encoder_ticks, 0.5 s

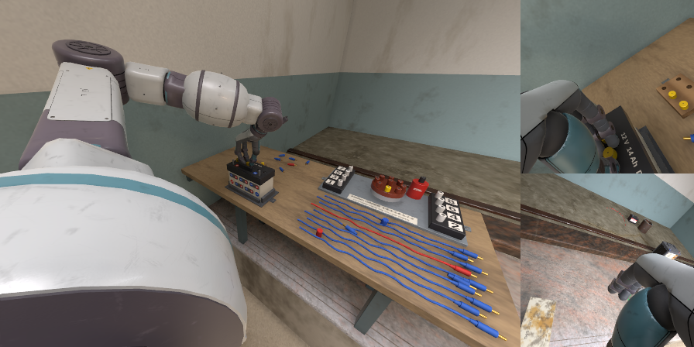R joints 114 39 -45 99 57 -105 42, 805 -215 359, 0 0 -100, 100 -1 0, 119, tips 21 -14 152, 30 130 154, 6 130 155. L joints 72 115 -50 118 74 -100 132, 376 744 146, -2 3 -100, 52 -86 -4, 11, tips 21 -40 153, 34 -72 155, 8 -71 154. Torso joints 344. Base. Head 70 31. Camera 192 84 497, 29 80 -52, 94 -34 0
3350,2497,1542,3175,2702,848,2521,119,21,-14,152,30,130,154,6,130,155,2867,3355,1476,3394,2889,913,3546,11,21,-40,153,34,-72,155,8,-71,154,344,0,0,2048,2845,2403

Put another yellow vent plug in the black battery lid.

3351,2496,1541,3174,2701,848,2521,119,21,-14,152,30,130,154,6,130,155,2866,3353,1478,3394,2889,912,3546,15,21,-39,153,34,-74,155,8,-75,154,344,0,0,2048,2844,2403
